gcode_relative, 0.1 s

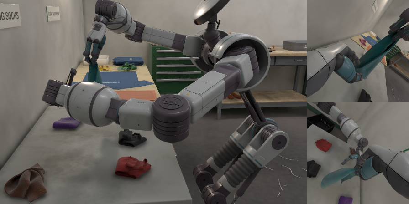R 693 14 1181, 19 -7 -98, 34 94 0, 0, tips 22 52 152, 30 70 154, 6 68 153. L 723 83 1010, -69 -53 -49, -64 76 7, 36, tips 22 -29 153, 30 -86 155, 6 -86 154. Base. Camera 586 1332 1394, -12 -95 -30, -99 12 1

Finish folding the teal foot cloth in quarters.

T2 G91 G1 X-4.3 Y-2.6 Z-4.0 A0.0 B0.0 C0.0 S36.3
